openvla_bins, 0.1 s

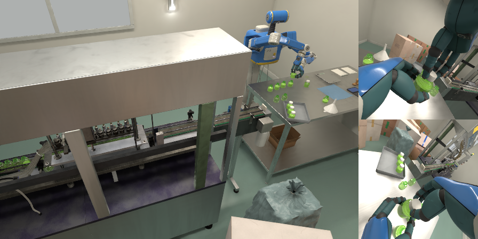R 1115 -467 2324, 1 77 64, -74 44 -51, 24, tips 11 24 124, 21 63 125, 4 64 126. L 1123 -435 2355, -85 52 -10, -42 -56 71, 42, tips 14 -16 124, 22 -73 126, 5 -73 126. Base. Camera 2236, 0 -77 -63

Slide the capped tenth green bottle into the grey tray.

128 128 128 129 134 133 25 128 128 128 128 128 128 128 128 128 128 128 128 128 128 128 72 128 128 128 128 128 128 128 128 127 128 128 128
